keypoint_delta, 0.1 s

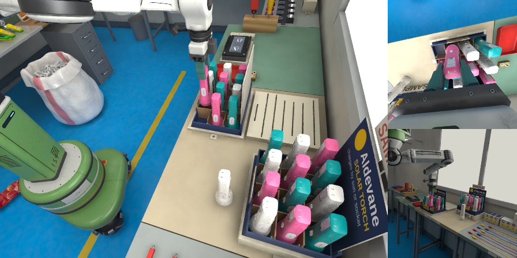R -15 439 601, 0 100 0, 31 0 95, 38. Base. Camera 630, -8 78 62, 99 11 0

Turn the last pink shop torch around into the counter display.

R499509501512501535489501463 B500500500
